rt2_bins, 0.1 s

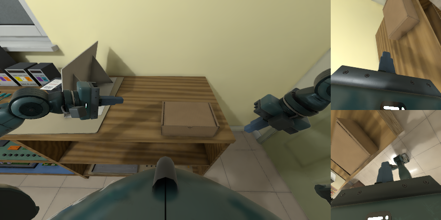R 335 -291 944, 16 27 -95, -48 -82 -31, 0. L 426 171 996, 56 -71 -43, -27 33 -90, 0. Base. Head 0 45. Camera 111 0 1260, 71 0 -71, 0 -100 0

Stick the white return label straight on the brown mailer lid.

0 128 128 128 128 128 128 254 128 128 128 128 128 128 254 132 141 128 128 128
